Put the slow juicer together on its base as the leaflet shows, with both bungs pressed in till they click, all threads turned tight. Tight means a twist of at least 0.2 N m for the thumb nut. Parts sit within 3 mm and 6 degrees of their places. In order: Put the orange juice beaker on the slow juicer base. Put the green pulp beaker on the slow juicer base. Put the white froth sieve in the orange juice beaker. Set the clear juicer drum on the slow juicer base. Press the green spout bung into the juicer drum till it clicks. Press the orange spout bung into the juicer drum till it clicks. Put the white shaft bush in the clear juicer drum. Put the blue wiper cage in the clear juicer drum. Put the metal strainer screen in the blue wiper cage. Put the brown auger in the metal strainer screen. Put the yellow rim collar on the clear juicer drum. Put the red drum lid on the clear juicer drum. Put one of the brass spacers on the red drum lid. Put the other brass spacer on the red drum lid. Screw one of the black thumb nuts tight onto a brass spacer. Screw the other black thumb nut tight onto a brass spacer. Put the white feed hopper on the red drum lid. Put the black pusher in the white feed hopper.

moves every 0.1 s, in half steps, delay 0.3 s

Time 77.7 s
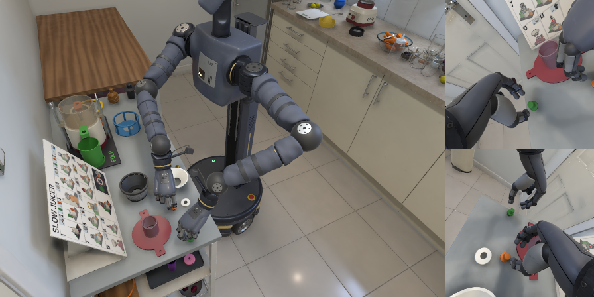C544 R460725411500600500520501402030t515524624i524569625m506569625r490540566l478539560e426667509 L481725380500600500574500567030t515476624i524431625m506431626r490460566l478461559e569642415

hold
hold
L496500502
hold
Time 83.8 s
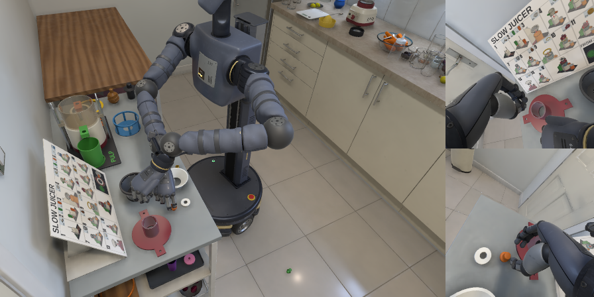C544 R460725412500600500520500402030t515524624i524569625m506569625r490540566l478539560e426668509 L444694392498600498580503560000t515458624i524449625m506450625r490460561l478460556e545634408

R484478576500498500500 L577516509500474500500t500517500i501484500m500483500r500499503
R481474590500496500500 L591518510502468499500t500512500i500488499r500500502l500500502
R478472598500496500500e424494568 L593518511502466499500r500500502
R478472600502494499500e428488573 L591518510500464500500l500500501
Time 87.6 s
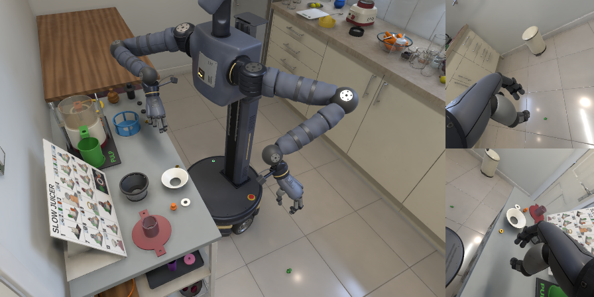C544 R440703493500600500533500405030t515524624i524569625m506569625r490540566l478539560e382658579 L568723407500600500419500559040t515485626i522418628m504442617r490460566l478461560e610637458

Li496495498m500501488
Lm500501494
hold
B498500501
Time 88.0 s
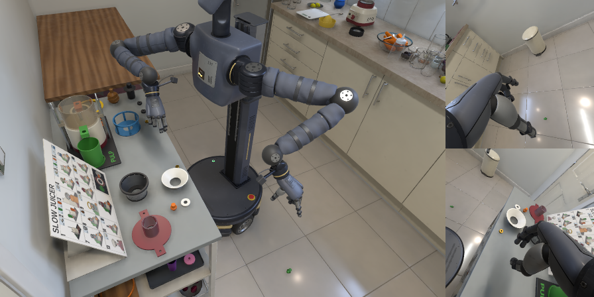C544 R441703493500600500533500405030t515524624i524569625m506569625r490540566l478539560e382658579 L568723407500600500419500559071t515511623i516395624m506456578r490460566l478461560e610638458

B491500503
B480500506
B468500510
B458499514
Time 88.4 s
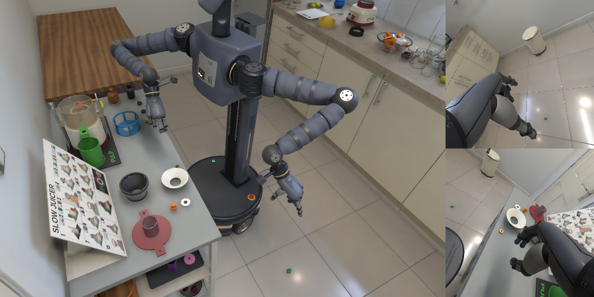C544 R441703494500600500533500406030t515524624i524569625m506569625r490540566l478539560e383658580 L569723408500600500419500559072t515512623i515394624m506456575r490460566l478461560e611638459

B450499517
B443499517
B438499518
B436499520
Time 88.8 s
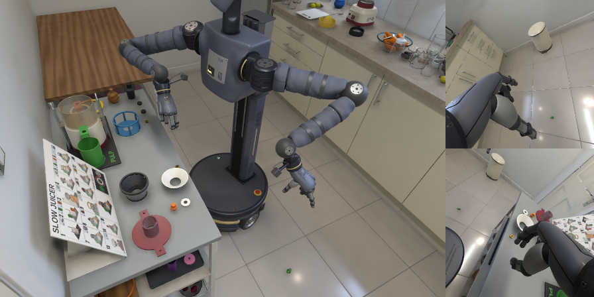C544 R457703502500600500537500407030t515524624i524569625m506569625r490540566l478539560e395658585 L589723422500600500417500555072t515512623i515394623m506456575r490460566l478461560e628638475

B435499521
B436499521
L500500500 B439499520
B444499517
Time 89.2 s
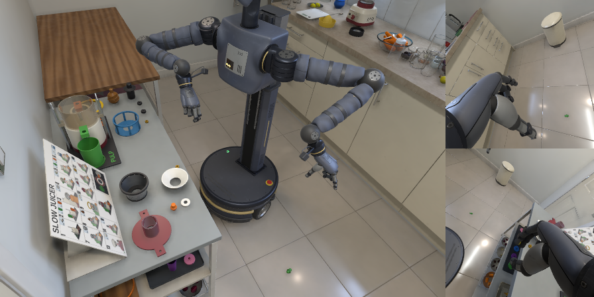C544 R481703517500600500542500409030t515524624i524569625m506569625r490540566l478539560e414658597 L617723445500600500414500551072t515512623i515394623m506456575r490460566l478461560e653638500

B451499515
L497500499 B460499512
B470499509
B481500505
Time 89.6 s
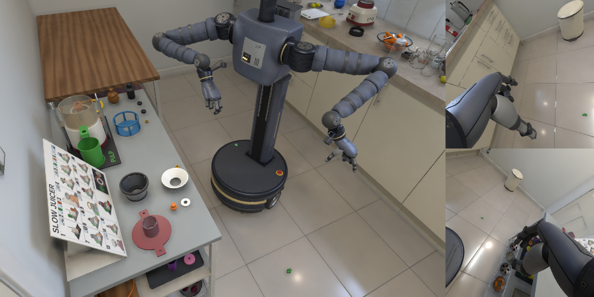C544 R502702532500600500547500412030t515524624i524569625m506569625r490540566l478539560e430658607 L642722467499600500411500546072t515512623i515394623m506456575r490460566l478461560e674637524

B492500502
hold
hold
hold
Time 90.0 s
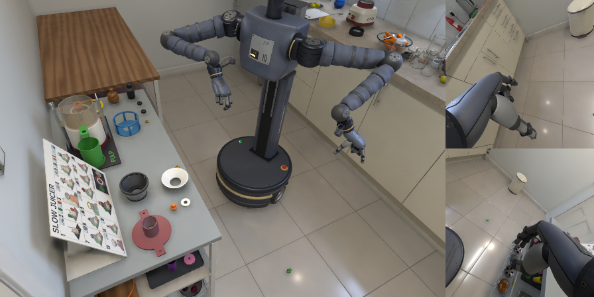C544 R509702538500600500549500413030t515524624i524569625m506569625r490540566l478539560e436658612 L650722476499600499410500544072t515512623i515394623m506456575r490460566l478461560e682637533

hold
hold
hold
R499504498 L499502498
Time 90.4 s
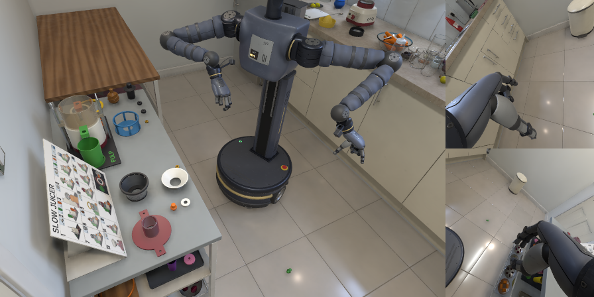C544 R508703537500600500549500413030t515524624i524569625m506569625r490540566l478539560e436658612 L650723475500600500410500544072t515512623i515394623m506456575r490460566l478461560e681637533

R500508500e500508500 L500508500e500508500
R501514502e500516500 L500516500e501518502
R500522500e500522500 L500522500e501524502
R500528500e500528500 L500526500e501528502
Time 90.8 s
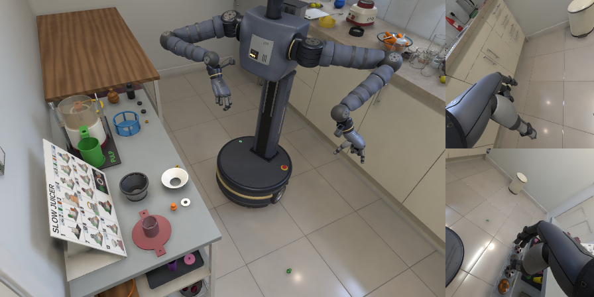C544 R509704537500600500549500413030t515524624i524569625m506569625r490540566l478539560e436659611 L650723475500600500410500544072t515512623i515394623m506456575r490460566l478461560e681638533

R500534500e500534500 L500534500e500534500
R500538500e500538500 L500540500e499536498
R500544500e501542502 L500544500e498538496
R500546500e501542502 L501544502e498538496
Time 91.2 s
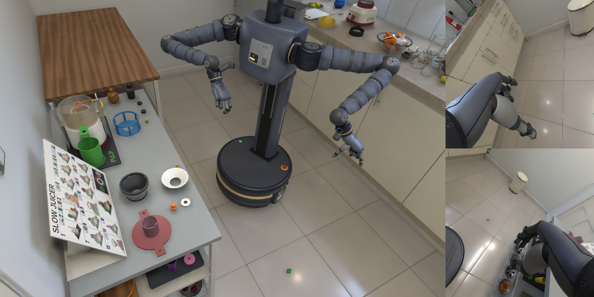C544 R509710537500600500549500413030t515524624i524569625m506569625r490540566l478539560e436665611 L650730475500600500410500544072t515512623i515394623m506456575r490460566l478461560e681644533

R500542500e500540500 L498542501e498536496
R498540501e500540500 L500540500e499540498
R500542500e500542500 L500542500e500542500
R500538500e500540500 L500538500e501540502
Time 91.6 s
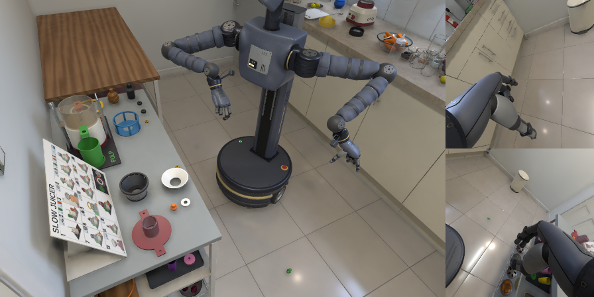C544 R509719537500600500549500413030t515524624i524569625m506569625r490540566l478539560e436674612 L650739475500600500410500544072t515512623i515394623m506456575r490460566l478461560e681653532

R500536500e500538500 L500536500e500540500
R500536500e500536500 L500536500e501538502
R500536500e500536500 L500536500e500536500
R501536502e500536500 L500534500e500534500
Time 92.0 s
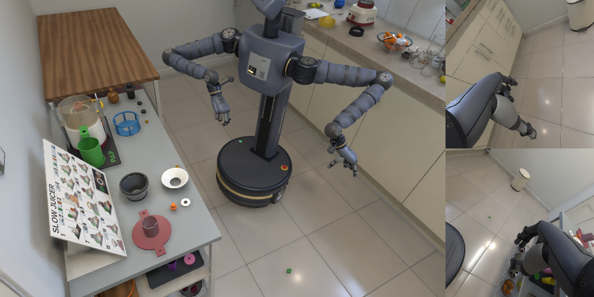C544 R509728537500600500549500413030t515524624i524569625m506569625r490540566l478539560e436683612 L650748475500600500410500544072t515512623i515394623m506456575r490460566l478461560e681662532

R500538500e500538500 L500538500e499536498
R500536500e500536500 L500536500e500538500
R500536500e500536500 L500536500e500536500
R500536500e500536500 L498536501e500536500
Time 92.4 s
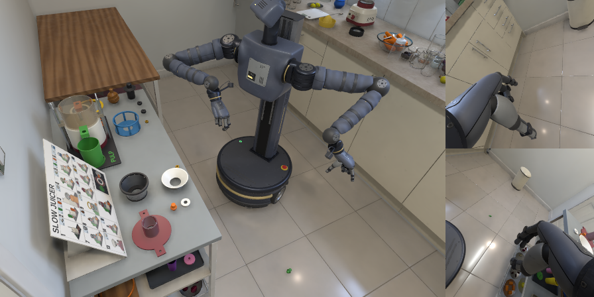C544 R509736537500600500549500413030t515524624i524569625m506569625r490540566l478539560e436691612 L650756475500600500410500544072t515512623i515394623m506456575r490460566l478461560e681670532

R500534500e500536500 L498534501e500536500
R500534500e500536500 L500534500e500534500
R501534502e500534500 L500534500e501536502
R501536502e500534500 L500536500e500536500
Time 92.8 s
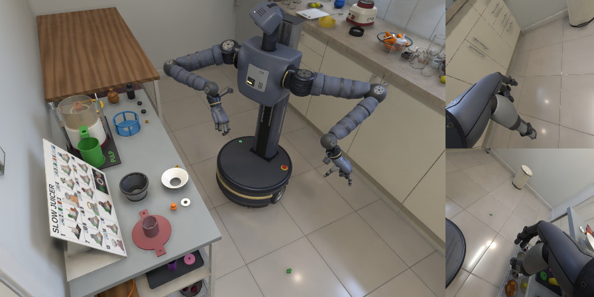C544 R509744537500600500549500413030t515524624i524569625m506569625r490540566l478539560e436699612 L649764475500600500410500544072t515512623i515394623m506456575r490460566l478461560e681678532

R500534500e500534500 L500534500e500534500
R497532499e500534500 L500532500e501534502
R498534501e500536500 L500534500e501536502
R500542500e500540500 L500540500e500538500
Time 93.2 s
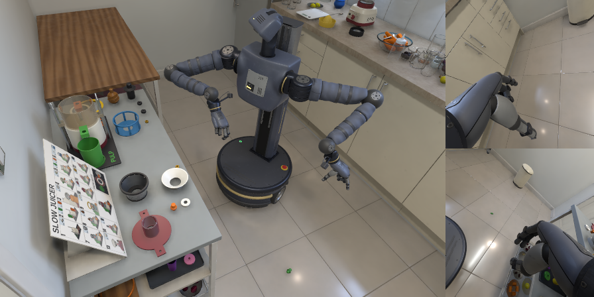C544 R509752537500600500549500413030t515524624i524569625m506569625r490540566l478539560e436706612 L650772475500600500410500544072t515512623i515394623m506456575r490460566l478461560e681685532

R500538500e499538498 L500538500e500538500
R500540500e500540500 L500540500e501540502
R500540500e500540500 L501540502e501540502
R500538500e500540500 L500538500e500540500
